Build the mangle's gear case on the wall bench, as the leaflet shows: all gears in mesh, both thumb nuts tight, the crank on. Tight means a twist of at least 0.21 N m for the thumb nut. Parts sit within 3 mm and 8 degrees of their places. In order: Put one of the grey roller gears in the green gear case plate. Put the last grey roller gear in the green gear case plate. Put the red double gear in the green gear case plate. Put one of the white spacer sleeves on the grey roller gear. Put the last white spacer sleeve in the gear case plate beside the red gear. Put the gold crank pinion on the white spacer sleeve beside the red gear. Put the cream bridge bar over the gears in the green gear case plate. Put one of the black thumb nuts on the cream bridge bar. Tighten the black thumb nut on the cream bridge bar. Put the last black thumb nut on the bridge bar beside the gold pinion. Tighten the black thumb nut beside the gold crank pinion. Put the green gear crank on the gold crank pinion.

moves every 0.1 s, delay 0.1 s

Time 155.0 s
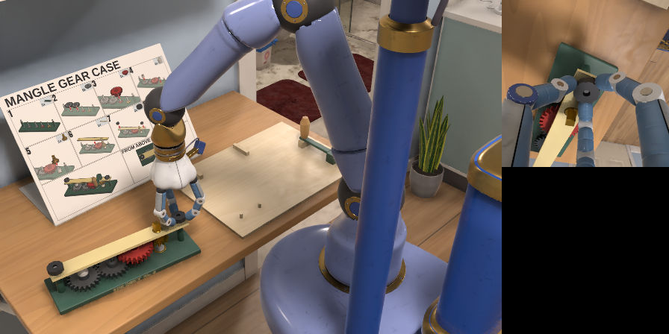C535 R458689480500600500515500401024t500481646i519509646m483510646e516572461

R500499499500561500500
R500499499500561500500i484495493
R499499499500561499500e496500488
R499499499500561499500
R499499499500561500500
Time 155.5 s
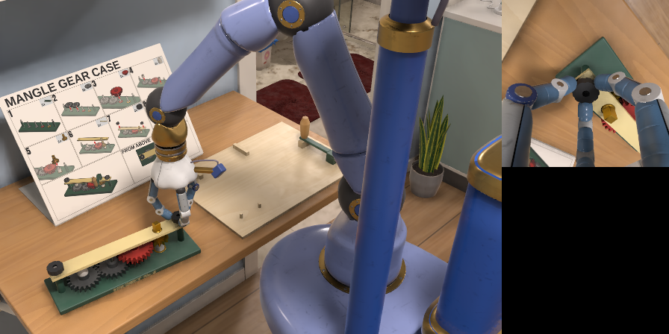C535 R459689480500600500424500435024t500480646i519509646m482510646e514572456

R499499500501561500500
R499499500501561500500
R499499500500560500500i485496493m511493494
R499499500500560500500
R498499500500561500500
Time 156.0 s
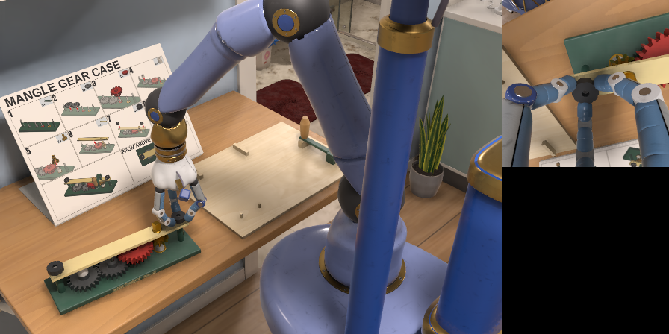C535 R459689479500600500408500539024t500480646i518509646m482509646e513572452

R499499500500561500500
R499499500500560500500
R499499500500560500500i487495494m513494494e495501487
R499499500500560500500
R499499500501560500500
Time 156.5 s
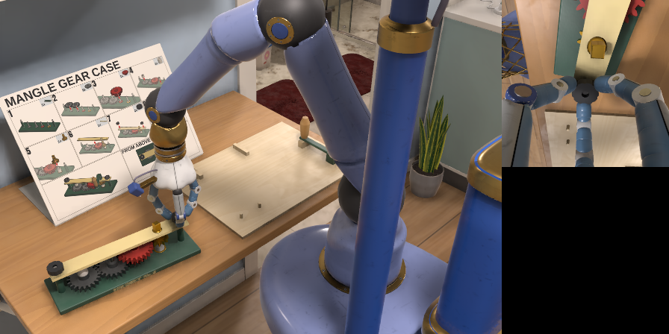C535 R459689479500600499494501600024t500481646i517510646m481509646e510573447

R500499500501561500500
R500499500500561500500
R500499500500561500500
R500499500500561499500t500507497i490495496m510495496
R500499500500561499500t500502499i496498499m503498499
